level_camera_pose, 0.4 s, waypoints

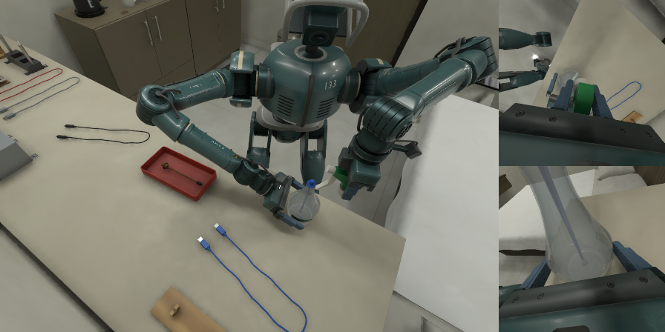R 182 668 384, 83 48 -28, -32 1 -95, 110. L 245 488 337, 1 100 1, -23 1 -97, 33. Base. Camera 704, 2 77 63, 100 -3 0
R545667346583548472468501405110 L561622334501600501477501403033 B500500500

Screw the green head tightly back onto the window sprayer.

R546667346583547472467501405087 L543623340500600500477501403000
